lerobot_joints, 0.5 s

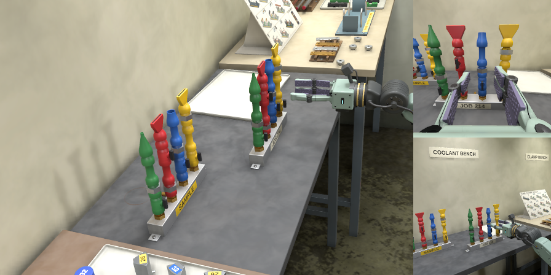R joints -111 48 93 139 116 29 6, 704 75 130, 92 -40 0, -40 -92 -1, 50. Torso joints 618. Base. Camera 960 1264 717, 1 -86 -50, -99 6 -12
{"j1.pos": -110.5, "j2.pos": 47.5, "j3.pos": 92.5, "j4.pos": 138.8, "j5.pos": 115.9, "j6.pos": 29.2, "j7.pos": 6.4, "grip.pos": 42, "t1.pos": 617.8, "forward.pos": 0.0, "left.pos": 0.0, "turn_left.pos": 0.0}

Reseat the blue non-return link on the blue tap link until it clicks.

{"j1.pos": -117.5, "j2.pos": 52.5, "j3.pos": 92.6, "j4.pos": 142.5, "j5.pos": 106.5, "j6.pos": 27.9, "j7.pos": 9.7, "grip.pos": 59, "t1.pos": 617.9, "forward.pos": 0.3, "left.pos": 0.0, "turn_left.pos": 0.0}
